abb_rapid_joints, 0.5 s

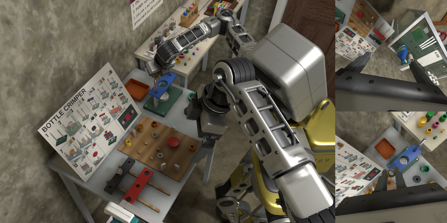R joints 96 77 -96 118 64 -95 -79, 415 -421 1036, 23 -41 -88, -88 -47 -1, 21. L joints -19 147 73 101 136 -97 64, 316 119 1349, 29 -1 -96, 0 100 -1, 110. Torso joints 463. Base. Camera 386 533 1953, -1 -63 -78, -100 3 0
T_ROB_R: MoveAbsJ [95.8,77.1,-95.7,117.6,63.8,-94.8,-78.8], vmax, fine, tool0;
T_ROB_R: g_MoveTo 20.6;
T_ROB_L: MoveAbsJ [-18.7,146.7,73.3,101.1,136.3,-96.8,64.3], vmax, fine, tool0;
T_ROB_L: g_MoveTo 110.0;
Set_torso [463.4];
Set_base [0.0,0.0,0.0];

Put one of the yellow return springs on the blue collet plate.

T_ROB_R: MoveAbsJ [95.6,78.0,-95.5,116.4,63.3,-94.0,-80.9], vmax, fine, tool0;
T_ROB_R: g_MoveTo 9.5;
Set_base [0.0,0.1,0.0];
